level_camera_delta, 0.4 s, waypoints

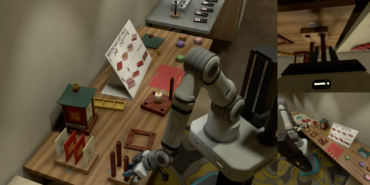R -37 1152 927, -66 70 26, -36 1 -93, 34. Base. Camera 1242, 0 62 78, 100 -1 0

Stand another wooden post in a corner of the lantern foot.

R491510504500500501500 B500500500
